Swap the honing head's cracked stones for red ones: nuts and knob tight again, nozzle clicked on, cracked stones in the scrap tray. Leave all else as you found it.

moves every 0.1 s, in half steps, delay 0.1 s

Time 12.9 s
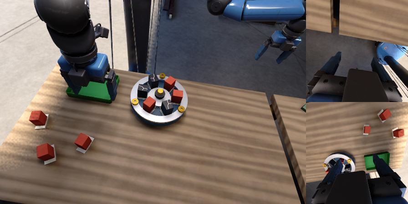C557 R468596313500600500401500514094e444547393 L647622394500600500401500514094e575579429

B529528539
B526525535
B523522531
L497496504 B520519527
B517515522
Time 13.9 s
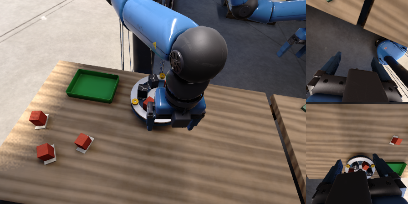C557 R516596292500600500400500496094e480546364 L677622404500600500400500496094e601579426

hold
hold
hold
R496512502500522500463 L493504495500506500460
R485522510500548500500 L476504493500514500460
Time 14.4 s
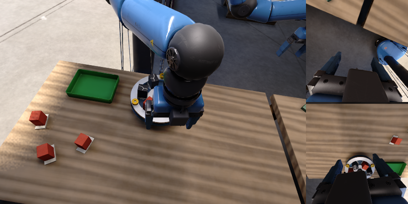C557 R515596293500600500400500498094e480547364 L676621404500600500400500496094e601579426

R469532519500576500500 L452504488500522500460
R455540527500598500500 L432504480500528500460
R441548535500608500500 L408506470500532500461
R432552542500610500500 L389506465500532500500
R427556545500610500500 L382508464498530496500
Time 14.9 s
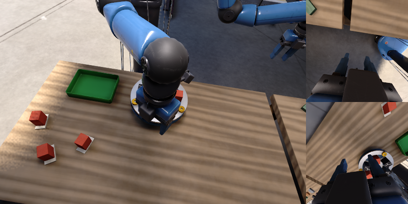C557 R504607300500600500431500573058e474559371 L658623399500600500402500521041e589585427

R427558545500612500500 L381510463497530495500
R428558547500612500500 L381510463498532496500
R428556547500610500500 L382510464497532499500
R429554546500608500500 L384510463498532501500
R431554545500608500500 L383510462501532502500
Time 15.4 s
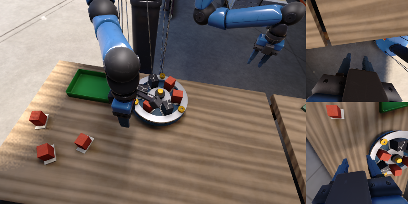C557 R484623312500600500529500596057e461577386 L626626389503600498413504549038e564593433

R441550537500602500500 L385512461501530502500
R454546528501590502500 L385512461500530504500
R469536519501566502500 L385510461502532504500
R482528512500540500500 L385512461502532504500
R492516507500518500500 L384512459502530504500
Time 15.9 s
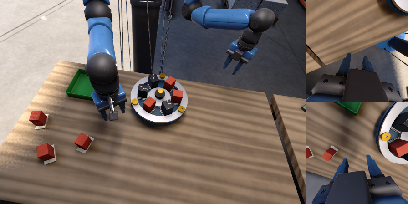C557 R471635321500600500589500546057e454585398 L594628378502600499431502573038e552594442

L384510459502530504500
L382510460501532502500
R500498500500500500500 L382512460499532503500
L382512460499530503500
L382510460499530503500
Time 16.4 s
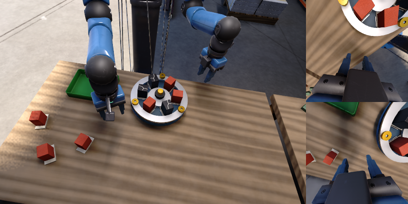C557 R470636321500600500591500541057e453585399 L562631368501600500455500590038e552594445

L382510460499532503500
L382510460499532503500
L385510461499530503500
L393508463501530502500
L410508469500528500500
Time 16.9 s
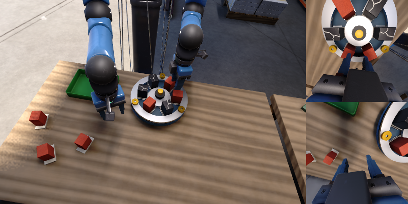C557 R470636321500600500591500541057e453585399 L531634358500600500484500599038e551594435

L432508476498526501500
R500500500 L456506483499518503500
L477506492499512503500
L491504496
L497504499
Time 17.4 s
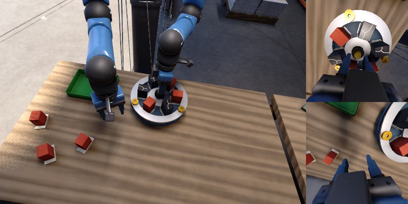C557 R470636321500600500591500541057e453585399 L517636354500600500502500600038e547593426

hold
hold
hold
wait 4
L499506503502500499500
L500514504
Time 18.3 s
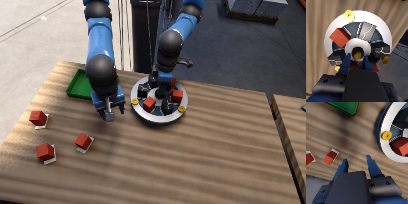C557 R470636321500600500591500541057e453585399 L517637353500600500502500600038e547593426

L500520504
L499526503
L500522500
L500512500
L500504500
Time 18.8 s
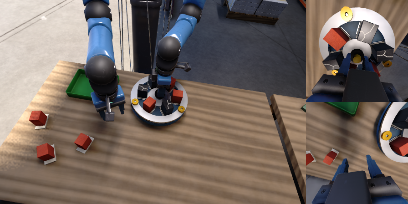C557 R470636321500600500591500541057e453585399 L517642354500600500502500600038e547593427

hold
L500500500500500500474
hold
hold
hold
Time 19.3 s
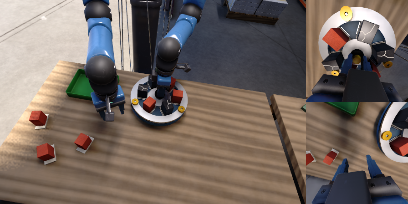C557 R470636321500600500591500541057e453585399 L517643354500600501502499600024e547593427

R500498500
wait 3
L500492500
L500484500
L500476500
R502498504 L500470500
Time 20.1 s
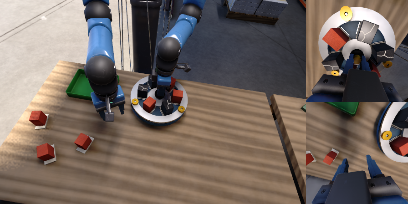C557 R470636321500600500591500541057e453586399 L517642354500600501502499600023e547593427

R508498510500496500500 L500468500
R519500517500490500500 L501476502500498500500
R538500527500482500500 L510480497500488500500
R555500538500478500500 L520484491500478500500
R576500552500476500500 L538488482500464500500
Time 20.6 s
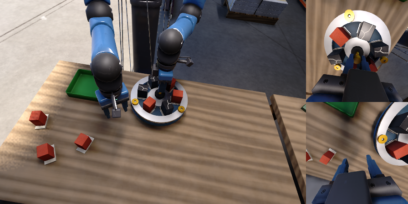C557 R475636324500600500588500548057e454586401 L518635354500600500498500600023e547593426

R592500564500476500500 L558490473500452500500
R598500570500478500500 L580496463500448500500
R598500570500478500500 L594502455500448500500
R594500567502476499500 L601510451501446497500
R588500561502476499500 L603520450501446497500
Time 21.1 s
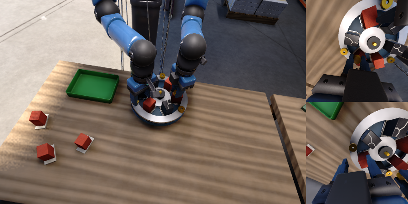C557 R499636341499600499575501566057e460589410 L535633345499600500457499590023e549592422

R573500549502478499500 L602532449499448498500
R555500538500482500500 L598546451499448498500
R534498525499486498500 L584556458499452498500
R518498513501492497500 L565562469499458498500
R507500505502496499500 L543566479497468499500
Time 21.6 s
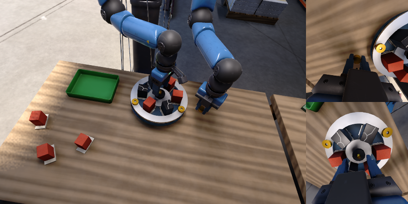C557 R516636353500600499561501579057e465589413 L562644332500600501419499559023e555589411

R501500502 L525568487497480499500
L511566494
L504562498500498500500
L500554500
L498546501
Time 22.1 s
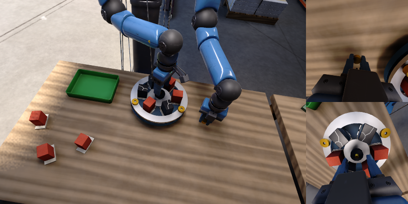C557 R517636354500600500559500580057e465589413 L569662329500600501410500544023e558587406

L498530501
L498516501
L500506500
L500502500
hold
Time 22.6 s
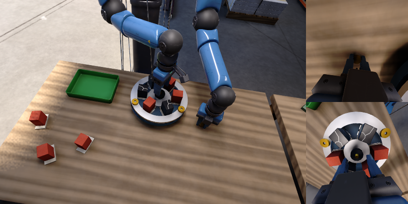C557 R517636354500600500559500580057e465589413 L569669329500600500410500544023e558586404

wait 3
L499500503
hold
L498500501
hold
hold
R499506498
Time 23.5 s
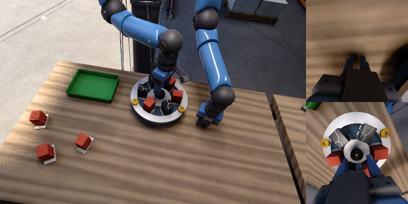C557 R517636354500600500559500580057e465589413 L568670329500600500410500544023e558586404

R497516499
R498528501
R498536501
R500536500
R500530500
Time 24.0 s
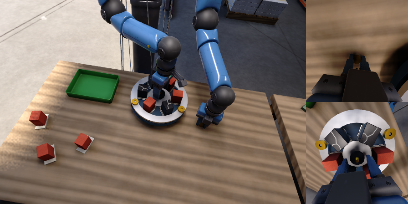C557 R517643354500600500559500580057e465589414 L568670329500600500410500544023e558586404

R500522500
R498514501
hold
hold
R500500500500500500477 L500500500500500500515
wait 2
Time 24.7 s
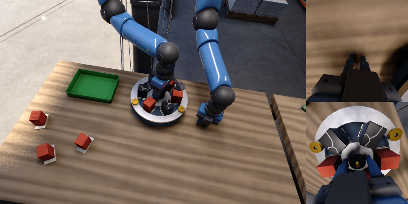C557 R517647354500600500559500580057e464589414 L568670329500600500410500544023e558586404

hold
hold
hold
hold
hold
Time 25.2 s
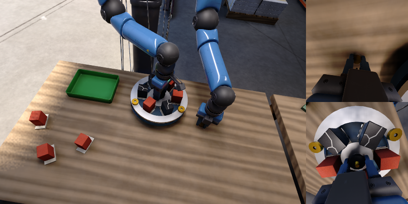C557 R517647354500600500559500580046e464589414 L568670329500600500410500544025e558586404

hold
hold
R500498500498452501500 L500488500
R500498500498402501500 L500476500499500498500
R499498498499382498500 L500462500
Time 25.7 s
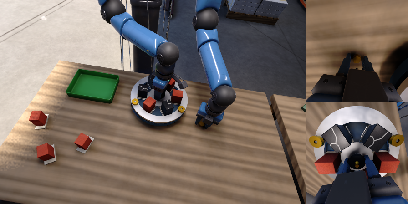C557 R517647354500600500538500593046e464589414 L568668329500600500410500544038e558586404

R499498498499382498500 L500448500500498500512
R499498498500382500500 L500438500500480500500
R499498498500382500500 L500434500500460500500
R499498498500380500500 L499432498500440500500
R499498498500380500500 L499432498501430502500
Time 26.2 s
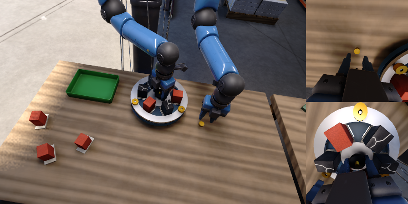C557 R517647354500600500433500574046e464589414 L569652329500600499403500524045e557588408

R499498498500382500500 L500438500501442502500
R499498498500382500500 L500444500502462499500
R499498498500382500500 L500456500502482499500
R499498498500382500500 L499470498
R501498497500382500500 L499484498
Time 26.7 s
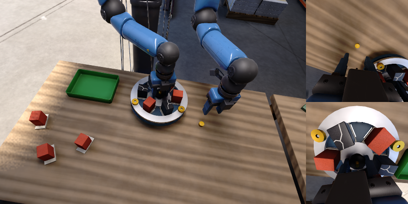C557 R517647354500600500404500472046e464589414 L569637329500600500401500486050e557588408

R501498497500380500500
R501498497500380500500 L500500500
R501498497500382500500
R501498497500382500500
R500498500500382500500
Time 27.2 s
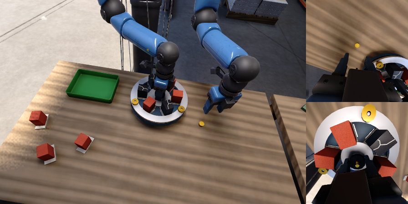C557 R517647354500600500483500401046e464589414 L568636329500600500401500486050e557587407

R500498500500382500500
R500498500500382500500
R500498500501382502500
R500498500501380502500
R500498500501380502500
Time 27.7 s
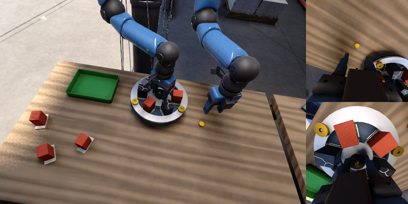C557 R517647354500600500582500442046e464589414 L568636329500600500401500486050e557587407

R500498500500382500500
R500498500500382500500
R500498500500390500510
R500500500500432500500
R500500500498476501500
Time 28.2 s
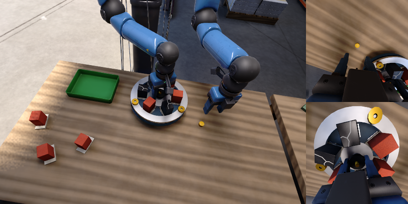C557 R517647354500600500591500542046e464589414 L568636329500600500401500486050e557587407

hold
R500500500500500500500
hold
hold
hold
R498498501501550502500
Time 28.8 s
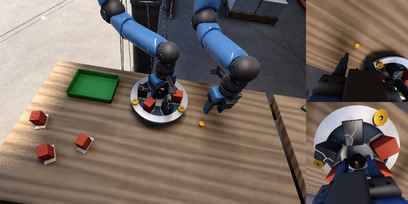C557 R517647354500600500589500546056e464589414 L568636329500600500401500486050e557587407

R498498501501600502500
R501498502500616500500
R501500502499618498500
R500500500500618500500
R500500500500618500500
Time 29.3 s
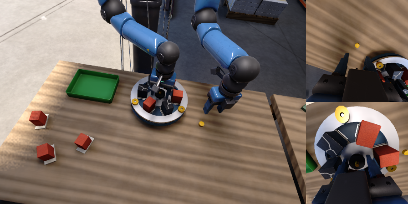C557 R517647354500600500594500467056e464589414 L569636329500600500401500486050e557587407

R500498500500618500500
R500500500500618500500
R500500500500620500500
R500500500500618500500
R500498500500618500500
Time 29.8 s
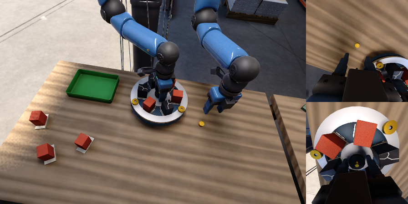C557 R517647354500600500511500401056e464589414 L568636329500600500401500486050e557587407

R500498500500618500500
R500500500500618500500
R500500500500618500500
R500500500500620500500
R500500500500620500500
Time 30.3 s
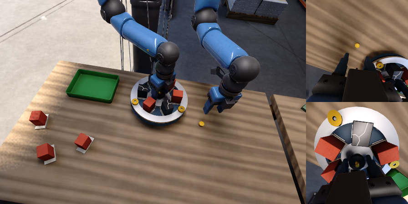C557 R517647354500600500415500447056e464589414 L568636329500600500401500486050e557587407

R498500501500618500500
R499498503500618500500
R501498502500618500500
R500500500500610500478
R500500500500568500500
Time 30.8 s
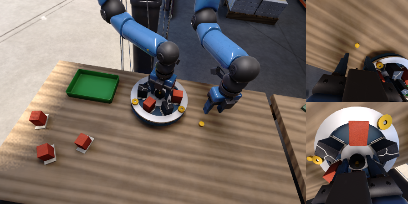C557 R517647354500600500416500554056e464589414 L568636329500600500401500486050e557587407

R500500500500524500500
hold
hold
hold
R500500500498492501500
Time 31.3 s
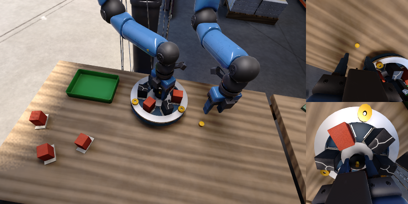C557 R517647354500600500436500577045e464589414 L568636329500600500401500486050e557587407

R500498500500450500500
R500498500500404500500
R500498500499386498500
R500498500499382498500
R500498500499382498500
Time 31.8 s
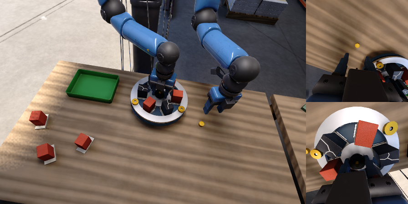C557 R517647354500600500401500517045e464589414 L569636329500600500401500486050e557588407

R500498500499382498500
R500498500500380500500
R500498500500380500500
R500500500500382500500
R500500500500382500500
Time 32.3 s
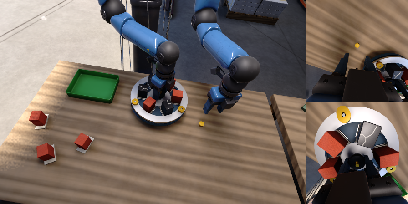C557 R517647354500600500442500418045e464589414 L568636329500600500401500486050e557587407

R500500500502382499500
R500500500502382499500
R500500500500382500500
R500500500500380500500
R500500500500380500500
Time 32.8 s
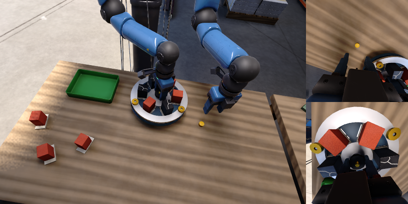C557 R517647354500600500548500412045e464589414 L568636329500600500401500486050e557587407

R499500498500382500500
R499500498501382502500
R499500498500380500500
R499500498500382500500
R499500498500390500512
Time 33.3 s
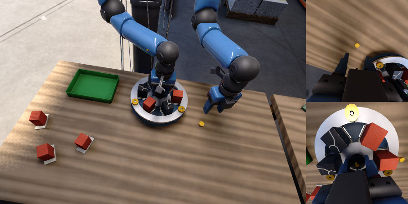C557 R517647354500600500600500506045e464589414 L568636329500600500401500486050e557587407

R499500498500430500500
hold
hold
R500500500500500500500
hold
